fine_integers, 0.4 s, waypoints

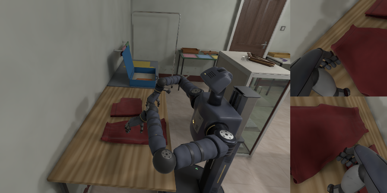R 372 -282 899, -16 -15 -97, 80 55 -22, 62, tips 15 9 124, 21 85 125, 4 86 125, -12 86 121, -28 88 109. L 510 4 908, -1 -4 -100, -97 25 -1, 62, tips 15 -8 124, 21 -85 125, 4 -85 125, -12 -86 121, -28 -88 109. Base. Camera 466 778 1607, -1 -87 -50, -100 -1 4
37197,-28221,89886,-14171,-27027,3271,6203,1504,851,12415,2125,8547,12539,436,8560,12535,-1243,8585,12128,-2760,8827,10884,51038,416,90788,19095,-24531,492,6244,1528,-764,12420,2119,-8509,12510,434,-8506,12508,-1231,-8605,12141,-2753,-8808,10946,0,0,0

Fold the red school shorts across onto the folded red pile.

43438,-24500,90832,-19644,-23998,413,6171,1518,817,12416,2128,8527,12539,435,8541,12533,-1246,8565,12128,-2761,8832,10882,49241,510,90731,19744,-23617,885,6219,1535,-770,12422,2115,-8530,12510,438,-8522,12509,-1227,-8612,12136,-2743,-8805,10946,-5,0,0
